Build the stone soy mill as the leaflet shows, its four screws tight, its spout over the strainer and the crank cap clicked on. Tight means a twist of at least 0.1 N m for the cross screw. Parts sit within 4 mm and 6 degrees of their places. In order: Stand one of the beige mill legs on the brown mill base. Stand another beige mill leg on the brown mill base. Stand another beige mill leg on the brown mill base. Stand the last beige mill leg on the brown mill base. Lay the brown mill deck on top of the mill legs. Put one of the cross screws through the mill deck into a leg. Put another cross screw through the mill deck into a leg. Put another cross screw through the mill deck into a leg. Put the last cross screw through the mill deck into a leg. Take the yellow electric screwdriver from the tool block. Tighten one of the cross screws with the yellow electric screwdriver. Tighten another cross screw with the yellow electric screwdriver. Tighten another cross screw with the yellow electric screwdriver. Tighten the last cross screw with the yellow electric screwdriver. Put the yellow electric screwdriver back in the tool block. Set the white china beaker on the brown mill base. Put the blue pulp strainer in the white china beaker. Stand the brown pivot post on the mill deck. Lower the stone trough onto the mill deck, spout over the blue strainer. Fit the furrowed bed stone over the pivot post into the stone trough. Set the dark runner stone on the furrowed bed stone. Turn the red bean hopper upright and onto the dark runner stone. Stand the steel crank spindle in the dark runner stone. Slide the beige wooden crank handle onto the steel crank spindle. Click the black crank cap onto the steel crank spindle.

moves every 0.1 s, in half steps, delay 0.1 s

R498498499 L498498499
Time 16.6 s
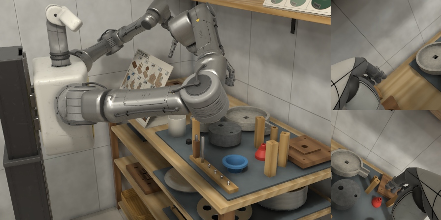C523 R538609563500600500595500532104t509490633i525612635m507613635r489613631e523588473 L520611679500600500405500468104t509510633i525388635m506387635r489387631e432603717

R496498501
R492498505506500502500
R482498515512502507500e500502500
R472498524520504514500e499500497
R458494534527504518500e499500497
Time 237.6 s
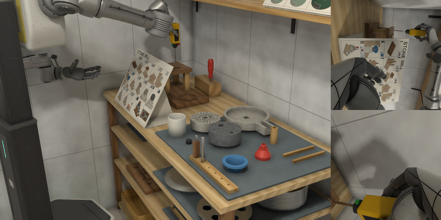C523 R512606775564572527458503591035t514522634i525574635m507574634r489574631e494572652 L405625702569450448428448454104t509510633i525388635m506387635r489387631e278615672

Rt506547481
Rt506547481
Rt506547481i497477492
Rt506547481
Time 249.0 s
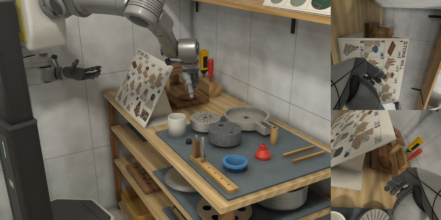C523 R521643629507600496508503600093t510496634i525606636m506606635r488606632e482537545 L405625702569451448428448454104t509510633i525388635m506387635r489387631e278615673

R437544445505500510500
R453546466503500508500
R474544482
R490530495500500502500
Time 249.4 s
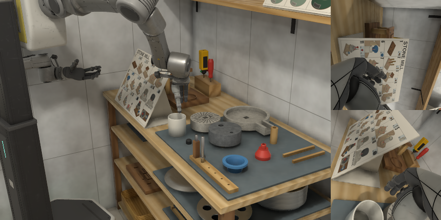C523 R511651619501600500508500600093t510496634i525606636m506606635r488606632e480537543 L405625702569451448428448454104t509510633i525388635m506387635r489387631e278615673

hold
hold
hold
hold
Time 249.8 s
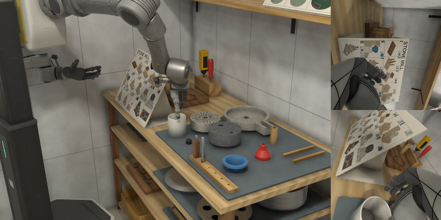C523 R510655619500600500508500600093t510496634i525606636m506606635r488606632e481539543 L406625702570451448428448454104t509510633i525388635m506387635r489387631e278615673

R496498500
R496500502
R498500504
R498498504
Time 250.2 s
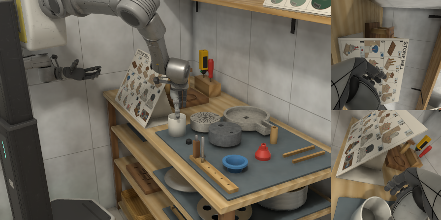C523 R510655619500600500509500600093t510496634i525606636m506606635r488606632e480540543 L405625702570451448428448454104t509510633i525388635m506387635r489387631e278615673

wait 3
Ri500501500
Rt500498500i500503500m500502500r500487500
Rt499495500i501505500m500504500r499459487
Rt499494499i501505499m500506500r500439457
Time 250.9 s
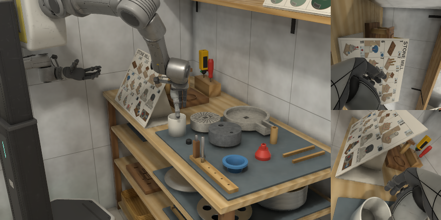C523 R510655619500600500508500600094t510496634i525607635m506606635r488603632e481540543 L405625702570451448428448454104t509510633i525388635m506387635r489387631e278615673

Rm500505500r501454443
Rr502480454
hold
hold
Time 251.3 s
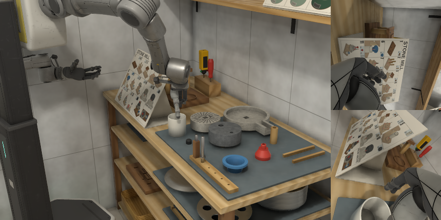C523 R510655619500600500508500600104t509490633i525608636m507612635r489543574e481540543 L405625702570451448428448454104t509510633i525388635m506387635r489387631e278615673

R496520500t500503501i500504499m500499500
R496540500t501507501i500501499m500495500
R496548500i500500499
R498540500i500497500m500495500
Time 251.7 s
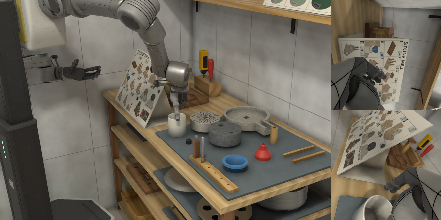C523 R509660619500600500508500600098t509495634i525609636m507609635r489543572e481546543 L405625702570451448428448454104t509510633i525388635m506387635r489387631e278615673

R498524500t500503500i500496500m500495500
R498510500t501503500i500495500m500495500
Rm500495500
Rt500503500i500496500m500495500
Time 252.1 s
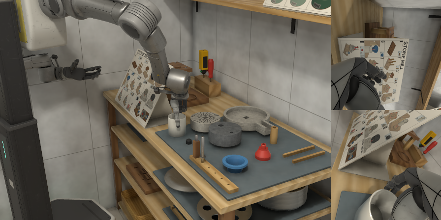C523 R510665619500600500508500600089t510499634i525604636m506604635r489543572e481549544 L406625702570451448428448454104t509510633i525388635m506387635r489387631e278615673

Rt501503500i500496500m500495500
Ri500496500m500495500
Rt500503500i500496500m500495500
Rt501503500i500496500m500495500
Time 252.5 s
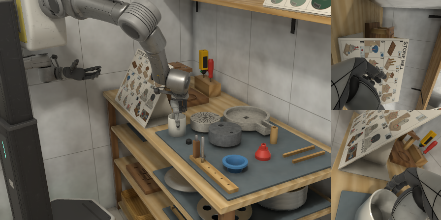C523 R510665619500600500508500600079t511503634i525599636m506597635r489543572e481550544 L405625702570451448428448454104t509510633i525388635m506387635r489387631e278615673

Ri500496500m500495500
Rt501503500i500496500m500495500
Rt501503500i500496500m500495500
Rt500498500i500496500m501500500
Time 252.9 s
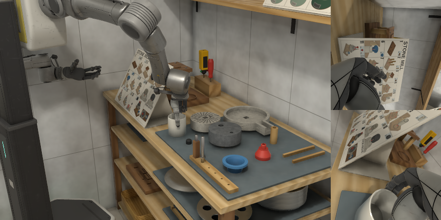C523 R510665619500600500508500600072t511505634i525594636m506592635r489543572e481550544 L405625702570451448428448454104t509510633i525388635m506387635r489387631e278615673

Ri500496500
Rt500504500i500499500m500498500
Rt501515500i500495500m500493499r500500497
Rt501524499i500491500m499489498
Rt501524498i499489499m500488498r500500497
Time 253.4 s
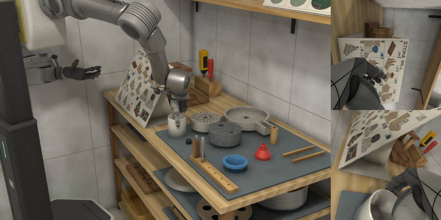C523 R510665619500600500508500600069t511506634i525592636m507591635r489543570e481550544 L405625702570451448428448454104t509510633i525388635m506387635r489387631e278615673

Rt501524498i499487499m500487498r500500497
Rt501524498r500500497
Rt501524498r500500497
Rt501524498i499488499r500500497
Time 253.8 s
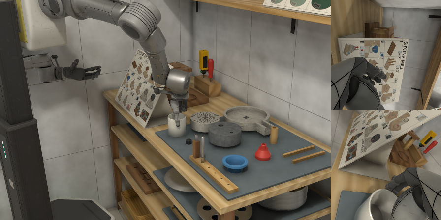C523 R510665619500600500508500600068t511507634i526591635m507590635r489543566e481550544 L406625702570451448428448454104t509510633i525388635m506387635r489387631e278615673

R498492500t501524498r500501497
R498470500t501524498r500501497
R502444504t501524498r500501497
R513420511500502500500t501524498r500501498
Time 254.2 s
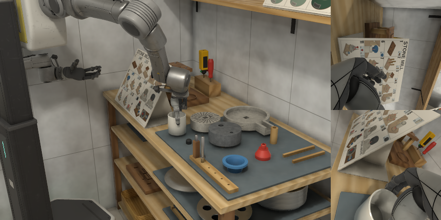C523 R510662619500600500509500600068t511507634i526591635m507590635r489544563e481548543 L406625702570451448428448454104t509510633i525388635m506387635r489387631e278615673

R528408520t501524498
R543414537t501524498r500502499
R555428556500498500500t501524498
R560450575500496500500t501524498
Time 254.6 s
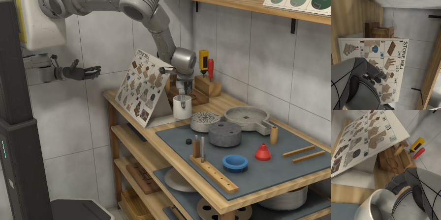C523 R517645624500600500509500600068t511507634i526591635m507590635r489546561e482535545 L405625702569450448428448454104t509510633i525388635m506387635r489387631e278615673

R559468585500494500500t501524498e538536541
R552482596500490500500t501524498
R545490603500486500500t501524498
R533500606500486498500t501524498
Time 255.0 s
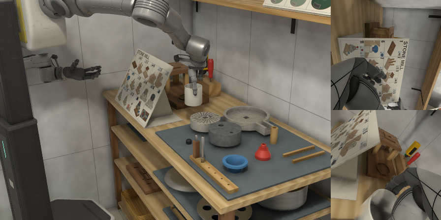C523 R530639643499600500503500600068t511507634i526591635m507590635r489546560e489542553 L406625702570451448428448454104t509510633i525388635m506387635r489387631e278615673

R525502606500484498500t501524498
R517506607500482498500t501524498
R509508610502482498500t501524498
R501512610502480498500t501524498e530542594
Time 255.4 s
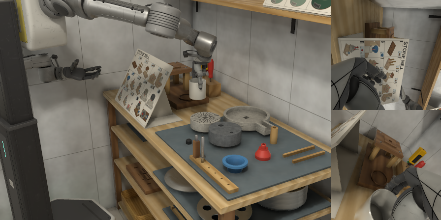C523 R535641665499600499491500600068t511507634i526591635m507590635r489546560e498555569 L406625702570451448428448454104t509510633i525388635m506387635r489387631e278615672

R495512609500478498500t501524498
R489512609500478498500t500524498
R481512608500478498500t500524498
R475514606500478498500t500524498
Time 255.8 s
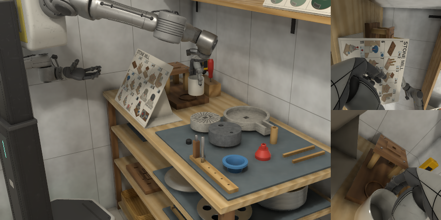C523 R534645688499600500475500597068t511507634i526591635m507590635r489546560e503564590 L406625702570451448428448454104t509510633i525388635m506387635r489387631e278615672

R470518603500478498500t500524498
R468524595502478498500t500524498
R467530581502480498500t500524498
R474534554500486500500t500524498e486522567
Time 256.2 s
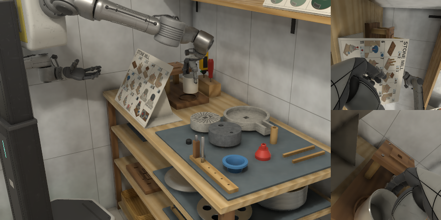C523 R528651711500600500458500591068t511507634i526591635m507590635r489546560e503574616 L406625703570451448428448454104t509510633i525388635m506387635r489387631e278615672

R484534525t500524498e490516543
R493518509t500524498
R496504500502500498500t500524498
Rt500524498
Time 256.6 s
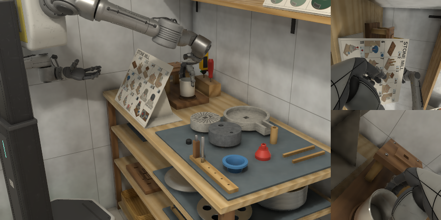C523 R526656715499600499456500590068t511507634i526591635m507590635r489546560e501576622 L405625703570451448428448454104t509510633i525388635m506387635r489387631e278615672

Rt500524498
Rt500524498i498488499
R498502500t500524498
R498504498t500524498
R498506498t500524498
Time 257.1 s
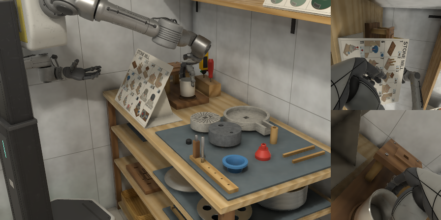C523 R526656715500600500456500590068t511507634i525591635m507590635r489546560e501576621 L405625703570451448428448454104t509510633i525388635m506387635r489387631e278615672

R498506498t500524498
R498508500t500524498
R498506500t500524498
R498506500498500498500t500524498
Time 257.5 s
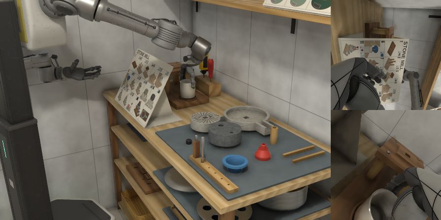C523 R526658715500600500456500590068t511507634i525591635m507590635r489546560e501577622 L405625702570451448428448454104t509510633i525388635m506387635r489387631e278615672

R498506498t500524498
R498506498t500524498
R498506498t500524498
Rt500524498
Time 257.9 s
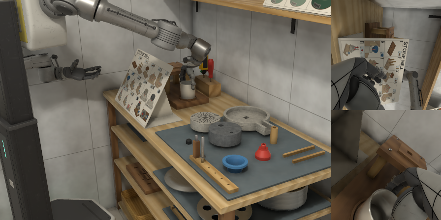C523 R526660715501600499456501590068t511507634i525591635m507590635r489546560e500578623 L405625702570451448428448454104t509510633i525388635m506387635r489387631e278615672

Rt500524498
R496502500500500500500t500524498
Rt500524498
Rt500519499i499492500m500491499
Rt500506500i500497500m500497500
Rt500500501i500501500m500501500
Rt500499500
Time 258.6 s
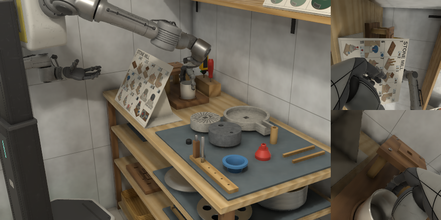C523 R526660715501600500456501590068t511506634i525591635m507590635r489546560e500578623 L405625702569451448428448454104t509510633i525388635m506387635r489387631e278615672

R498500498i500501500m500501500
Ri500501500m500501500
Rt500498500i500503500m500503500
Rt499494500i500509500m500510500r500499503
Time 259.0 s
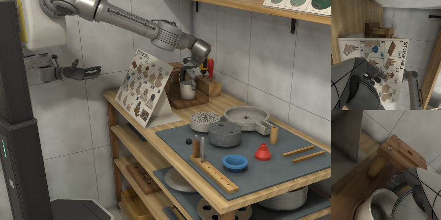C523 R526661715501600499456501590072t511504634i526592635m507592635r489546560e500578623 L405625703570451448428448454104t509510633i525388635m506387635r489387631e278615672

R496492500t498490500i500512500m500512500r500498506
R496470500t499494500m500510500r500497507
R498444498t500500499i500502500m500503500r500498507
R501422488500504500500t500499500i500502500m500503500r500499505
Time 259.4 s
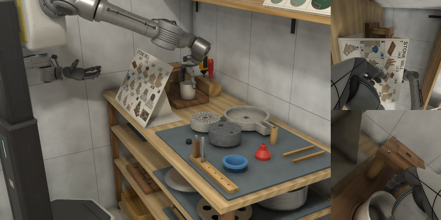C523 R526657715501600499456501590093t510495634i526604635m507604635r489544567e501577622 L405625703570451448428448454104t509510633i525388635m506387635r489387631e278615672

R502414474500508500500t499495500i500506500m500506500e522450452
R508418447500518500500e520446422
R512430423500526502500t500498500r500500501e514450404
R516448404500532502500e503456389
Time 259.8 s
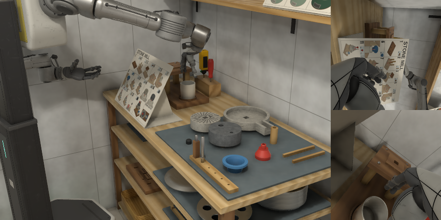C523 R528640707501600499464501593102t509492633i526610635m507610635r489543571e505567611 L405626703569450448428448454104t509510633i525388635m506387635r489387631e278615672

R518462398500536502500e493458388
R517474394500538502500
R517480394500538502500
R517488392500538500500
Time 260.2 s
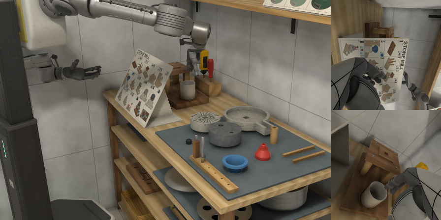C523 R532633683500600499493501600102t509492634i526610635m507610635r489543571e503556582 L406625702569451448428448454104t509510633i525388635m506387635r489387631e278615672

R517492392500538500500
R517494392500536500500
R517496392500536500500
R515498392500538500500
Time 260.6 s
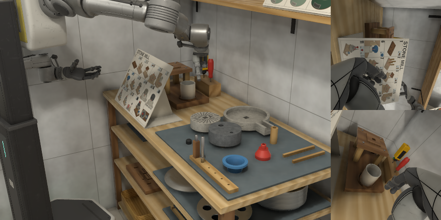C523 R536631663500600500517500599102t509492634i526610635m507610635r489543571e498550567 L406625702569451448428448454104t509510633i525388635m506387635r489387631e278615672

R515500392500538500500
R517502394500538500500
R517504394500538500500
R517506392500538500500
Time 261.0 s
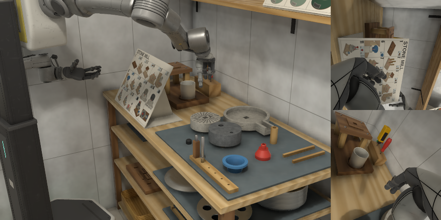C523 R540632640500600500544500590102t509492634i526610635m507610635r489543571e489543552 L405625702569451448428448454104t509510633i525388635m506387635r489387631e278615673

R517506392500538500500
R517506392498538500500
R517508392498538500500
R517510394500538500500
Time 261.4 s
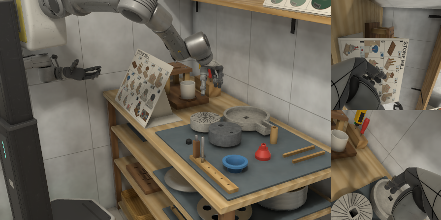C523 R545633615500600500569501572102t509492634i526610635m507610635r489543571e479535541 L405625702569451448428448454104t509510633i525388635m506387635r489387631e278615673

R517512394500538500500
R517514392500538500500
R515514392500538498500
R515516392500538498500
